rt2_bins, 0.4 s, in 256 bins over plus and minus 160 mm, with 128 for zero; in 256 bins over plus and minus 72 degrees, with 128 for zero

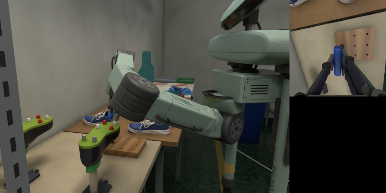R 589 -234 146, 21 -13 -97, -84 48 -25, 16. Camera 568 680 420, -12 -97 -21, -99 12 0

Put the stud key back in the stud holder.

0 127 124 96 129 134 139 254
